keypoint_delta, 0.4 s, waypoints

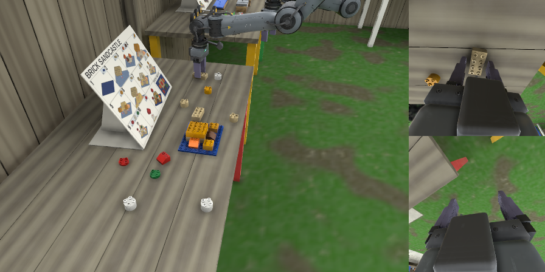R 303 520 1431, 0 100 0, 53 0 85, 94. L -20 632 1272, 0 100 0, 36 0 93, 48. Base. Camera 660, 0 62 79, 100 0 0

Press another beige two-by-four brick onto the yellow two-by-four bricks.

R500500500 L500507500483500457517500544 B500500500
